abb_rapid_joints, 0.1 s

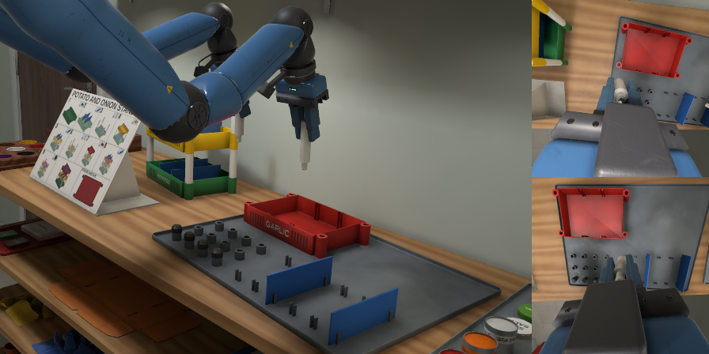R joints -8 44 76 -1 -101 1, 723 -130 293, 34 4 -94, 11 -99 0, 21. L joints -7 54 58 0 -92 1, 774 134 294, 34 -4 -94, -10 -100 1, 23. Torso joints 801. Base. Camera -176 -911 527, 68 68 -27, 72 -70 6
T_ROB_R: MoveAbsJ [-7.9,44.5,76.4,-0.6,-101.0,1.3], vmax, fine, tool0;
T_ROB_R: g_MoveTo 20.8;
T_ROB_L: MoveAbsJ [-6.6,53.6,58.5,0.1,-91.9,1.2], vmax, fine, tool0;
T_ROB_L: g_MoveTo 23.3;
Set_torso [800.8];
Set_base [0.0,0.0,0.0];

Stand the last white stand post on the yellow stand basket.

T_ROB_R: MoveAbsJ [-7.9,44.5,76.3,-0.7,-101.0,1.4], vmax, fine, tool0;
T_ROB_R: g_MoveTo 0.0;
T_ROB_L: MoveAbsJ [-6.6,53.6,58.5,0.2,-91.9,1.1], vmax, fine, tool0;
T_ROB_L: g_MoveTo 0.4;
Set_base [0.0,1.2,0.0];
